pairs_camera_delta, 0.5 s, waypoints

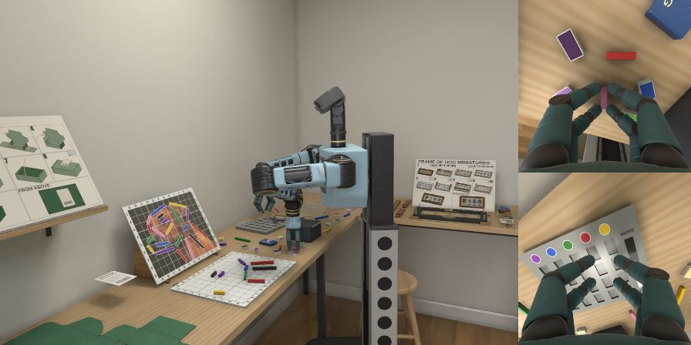R 29 198 2079, 4 99 15, 87 -11 48, 24, tips 19 -20 131, 19 20 131, -19 21 131, -19 -21 131. L 148 312 1657, 4 99 15, 13 -15 98, 6, tips 19 10 131, 19 -12 132, -19 -12 132, -19 10 132. Base. Camera 585, -4 -99 -15

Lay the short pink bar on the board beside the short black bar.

R: position x=+40 y=-23 z=+148 rotation rx=+0.5 ry=+9.0 rz=+1.5 grip=+1 thumb thumb_x=+0 thumb_y=+0 thumb_z=+0 index index_x=+0 index_y=+1 index_z=-1 middle middle_x=+0 middle_y=+1 middle_z=+0 ring ring_x=+0 ring_y=+0 ring_z=+0 | L: position x=-82 y=-32 z=-75 rotation rx=+0.7 ry=+15.5 rz=+2.3 grip=-6 thumb thumb_x=+0 thumb_y=-5 thumb_z=-2 index index_x=+0 index_y=+9 index_z=-4 middle middle_x=+0 middle_y=+7 middle_z=-4 ring ring_x=+0 ring_y=-7 ring_z=-4 | base forward=+0 left=+0 turn_left=+0.0
